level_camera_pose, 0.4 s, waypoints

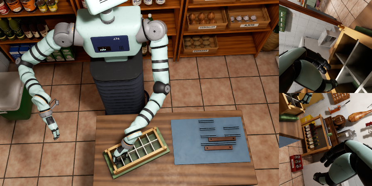R -500 1284 418, -14 91 -39, 59 -24 -77, 24, tips 13 21 105, 18 57 105, 3 57 105. L -152 1379 304, 14 92 -38, 91 4 42, 24, tips 13 -21 105, 18 -58 105, 3 -58 105. Base. Camera 1487, -4 89 45, 100 4 0
R375821354486591461559476423024t500500500i500500500m500500500 L462845326514592462591504542024t500500500i500500500m500500500 B500500500

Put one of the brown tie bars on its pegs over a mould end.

R375821354486591460559475423025 L462837326514592463591504542024t500501499 B500499500
